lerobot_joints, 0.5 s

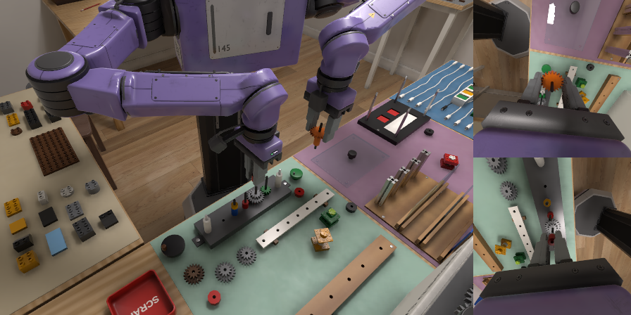R joints 87 37 88 112 -61 -106 -1, 433 -80 916, 1 0 -100, -94 -34 -1, 15. L joints 126 35 57 123 -47 -79 27, 386 98 965, 0 0 -100, 95 33 0, 42. Torso joints 743. Base. Camera 829 -254 1404, -67 22 -71, 31 95 0
{"right_j1.pos": 86.5, "right_j2.pos": 36.9, "right_j3.pos": 88.0, "right_j4.pos": 112.2, "right_j5.pos": -61.1, "right_j6.pos": -105.6, "right_j7.pos": -0.7, "right_grip.pos": 16, "left_j1.pos": 126.3, "left_j2.pos": 35.2, "left_j3.pos": 57.2, "left_j4.pos": 123.4, "left_j5.pos": -46.8, "left_j6.pos": -79.1, "left_j7.pos": 26.8, "left_grip.pos": 45, "t1.pos": 743.3, "forward.pos": 0.0, "left.pos": 0.0, "turn_left.pos": 0.0}

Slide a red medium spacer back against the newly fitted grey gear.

{"right_j1.pos": 86.1, "right_j2.pos": 36.1, "right_j3.pos": 87.6, "right_j4.pos": 112.0, "right_j5.pos": -61.9, "right_j6.pos": -104.9, "right_j7.pos": -0.4, "right_grip.pos": 0, "left_j1.pos": 126.3, "left_j2.pos": 35.2, "left_j3.pos": 57.2, "left_j4.pos": 123.4, "left_j5.pos": -46.8, "left_j6.pos": -79.1, "left_j7.pos": 26.8, "left_grip.pos": 34, "t1.pos": 743.3, "forward.pos": -0.1, "left.pos": 0.0, "turn_left.pos": 0.0}
